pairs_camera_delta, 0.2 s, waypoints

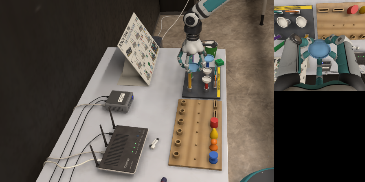R 266 -121 1525, 10 79 60, -92 30 -26, 62, tips 0 -38 146, 37 -12 146, 23 32 146, -23 32 146, -37 -12 146. Base. Camera 1087, -10 -79 -61

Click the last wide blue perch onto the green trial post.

position x=+3 y=-45 z=+28 rotation rx=+0.1 ry=-0.9 rz=-1.3 grip=-15 thumb thumb_x=+0 thumb_y=+22 thumb_z=-9 index index_x=-34 index_y=+12 index_z=-18 middle middle_x=-19 middle_y=-29 middle_z=-16 ring ring_x=+20 ring_y=-28 ring_z=-16 little little_x=+33 little_y=+10 little_z=-16 | base forward=+0 left=+0 turn_left=+0.0
